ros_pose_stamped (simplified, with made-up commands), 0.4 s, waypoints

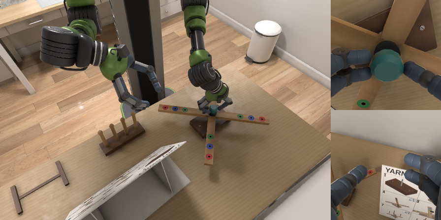R 663 -139 441, 64 51 -57, 62 -79 0, 47, tips 0 -33 146, 12 31 146, -12 32 147. L 548 148 97, 0 -1 -100, 23 97 -1, 34, tips 0 28 130, 12 -24 130, -12 -23 130. Base. Camera 1039 -211 874, -58 17 -80, 33 94 -4
right_pose: {position: {x: 0.6633, y: -0.1392, z: 0.4412}, orientation: {x: -0.839, y: -0.288, z: -0.435, w: 0.152}}
right_gripper: {position: 0.0468}
right_thumb: {thumb_x: 0.0000, thumb_y: -0.0325, thumb_z: 0.1456}
right_index: {index_x: 0.0115, index_y: 0.0312, index_z: 0.1465}
right_middle: {middle_x: -0.0115, middle_y: 0.0315, middle_z: 0.1465}
left_pose: {position: {x: 0.5475, y: 0.1476, z: 0.0969}, orientation: {x: -0.114, y: -0.994, z: 0.003, w: 0.000}}
left_gripper: {position: 0.0342}
left_thumb: {thumb_x: 0.0000, thumb_y: 0.0278, thumb_z: 0.1296}
left_index: {index_x: 0.0115, index_y: -0.0240, index_z: 0.1301}
left_middle: {middle_x: -0.0115, middle_y: -0.0230, middle_z: 0.1296}
base: {forward: 0.0000, left: 0.0000, turn_left: 0.000}

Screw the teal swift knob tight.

right_pose: {position: {x: 0.6626, y: -0.1390, z: 0.4414}, orientation: {x: -0.839, y: -0.288, z: -0.435, w: 0.152}}
right_gripper: {position: 0.0470}
right_thumb: {thumb_x: 0.0000, thumb_y: -0.0325, thumb_z: 0.1457}
right_index: {index_x: 0.0115, index_y: 0.0309, index_z: 0.1464}
right_middle: {middle_x: -0.0115, middle_y: 0.0316, middle_z: 0.1464}
left_pose: {position: {x: 0.5472, y: 0.1481, z: 0.0961}, orientation: {x: 0.237, y: -0.971, z: 0.002, w: 0.001}}
left_gripper: {position: 0.0411}
left_thumb: {thumb_x: 0.0000, thumb_y: 0.0296, thumb_z: 0.1291}
left_index: {index_x: 0.0115, index_y: -0.0288, index_z: 0.1301}
left_middle: {middle_x: -0.0115, middle_y: -0.0280, middle_z: 0.1306}
base: {forward: 0.0000, left: -0.0001, turn_left: 0.000}
